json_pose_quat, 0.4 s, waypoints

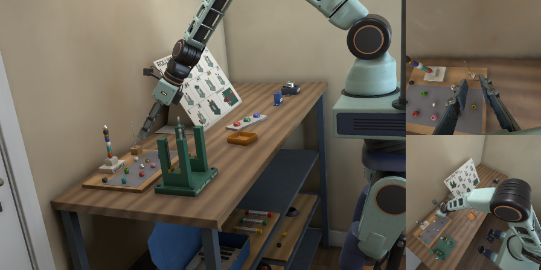R 689 122 88, 55 19 -81, 32 -95 -1, 30. Base. Camera -129 1299 516, 44 -84 -31, -90 -43 -12
{"arm": {"position": [0.689, 0.122, 0.088], "rotation": [0.053, -0.939, -0.152, -0.303], "gripper": 0.030}, "base": [0.000, 0.000, 0.000]}

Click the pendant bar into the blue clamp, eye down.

{"arm": {"position": [0.724, 0.134, 0.065], "rotation": [0.072, -0.914, -0.182, -0.355]}}
